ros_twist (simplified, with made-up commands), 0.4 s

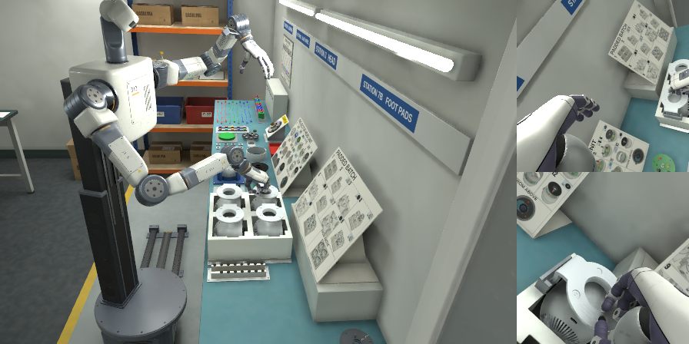R 577 58 163, 4 2 -100, 87 49 4, 4, tips 17 33 107, 18 61 108, 6 43 72, -10 40 65, -22 40 58. L 470 343 572, 0 0 -100, -93 38 0, 96, tips 15 21 118, 21 -114 119, 4 -115 121, -13 -115 117, -28 -113 96. Base. Camera 858 -1173 929, -20 86 -47, 97 24 4

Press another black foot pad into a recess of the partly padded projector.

right_twist: {linear: {x: -0.013, y: -0.010, z: 0.023}, angular: {x: -0.06, y: 0.08, z: -0.02}}
right_gripper: {position: 0.004}
right_thumb: {thumb_x: 0.000, thumb_y: 0.000, thumb_z: 0.000}
right_index: {index_x: 0.000, index_y: 0.000, index_z: 0.000}
right_middle: {middle_x: 0.000, middle_y: 0.000, middle_z: 0.004}
right_ring: {ring_x: 0.000, ring_y: 0.000, ring_z: 0.003}
right_little: {little_x: 0.002, little_y: 0.000, little_z: 0.003}
left_twist: {linear: {x: 0.000, y: 0.000, z: 0.000}, angular: {x: 0.00, y: 0.00, z: 0.00}}
left_gripper: {position: 0.096}
left_thumb: {thumb_x: 0.000, thumb_y: 0.000, thumb_z: 0.000}
left_index: {index_x: 0.000, index_y: 0.000, index_z: 0.000}
left_middle: {middle_x: 0.000, middle_y: 0.000, middle_z: 0.000}
left_ring: {ring_x: 0.000, ring_y: 0.000, ring_z: 0.000}
left_little: {little_x: 0.000, little_y: 0.000, little_z: 0.000}
cmd_vel: {linear: {x: 0.000, y: 0.000}, angular: {z: 0.000}}
